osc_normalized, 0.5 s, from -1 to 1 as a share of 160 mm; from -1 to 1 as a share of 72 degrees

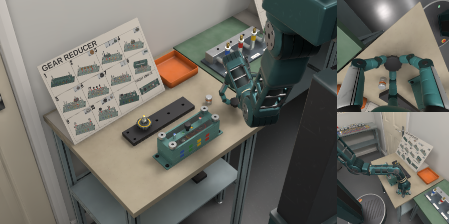R 450 -194 41, 0 1 -100, -51 86 1, 35, tips 0 -25 151, 22 13 151, -22 13 151. Base. Camera -499 666 1243, 61 -36 -71, -52 -85 -1

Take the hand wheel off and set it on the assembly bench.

[0.011, -0.043, -0.086, 0.004, -0.003, -0.035, 0.53, 0.000, -0.158, 0.079, 0.190, 0.104, 0.117, -0.190, 0.104, 0.116, 0.000, 0.000, 0.000]
